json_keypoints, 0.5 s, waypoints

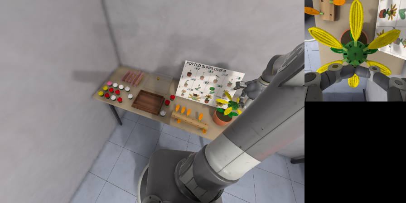R 474 -330 232, 4 -1 -100, 96 -29 4, 0, tips 0 -13 158, 30 111 167, 0 9 160, -30 111 167. Base. Camera 13 163 811, 58 6 -81, 10 -99 0
{"arm": {"points": [469.3, -329.0, 352.0, 464.3, -327.1, 231.7, 483.5, -332.8, 232.5], "thumb": [0.0, -12.9, 157.7], "index": [30.3, 110.7, 167.4], "middle": [0.0, 9.4, 160.1], "ring": [-30.3, 111.0, 167.4]}, "base": [0.0, 0.0, 0.000]}

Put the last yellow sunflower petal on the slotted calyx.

{"arm": {"points": [468.9, -334.2, 350.0, 464.8, -333.3, 229.6, 484.1, -338.5, 230.6], "thumb": [0.0, -11.4, 157.7], "middle": [0.0, 6.5, 158.8], "ring": [-30.3, 111.8, 167.1]}, "base": [-0.4, 0.0, 0.000]}
